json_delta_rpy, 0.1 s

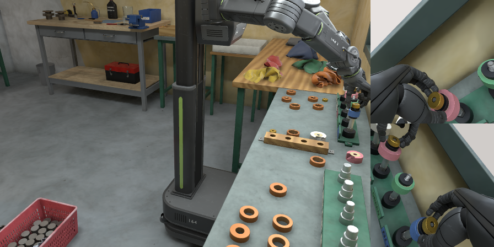R 605 -153 139, -2 -2 -100, 85 52 -3, 32, tips 12 17 105, 20 62 106, 5 62 106, -8 34 55, -18 33 49. L 608 45 140, -1 -1 -100, -99 -12 1, 32, tips 12 -17 105, 20 -62 106, 5 -62 105, -8 -34 54, -18 -33 48. Base. Camera 442 -1352 563, -35 83 -43, 92 39 0

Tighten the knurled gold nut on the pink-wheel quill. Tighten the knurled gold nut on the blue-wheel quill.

{"right": {"position": {"x": 0.2, "y": -0.4, "z": 0.6}, "rotation": {"roll": -0.2, "pitch": 0.3, "yaw": 8.1}, "grip": 0.41}, "left": {"position": {"x": 0.6, "y": 0.5, "z": -0.7}, "rotation": {"roll": 0.3, "pitch": 0.0, "yaw": 8.2}}}
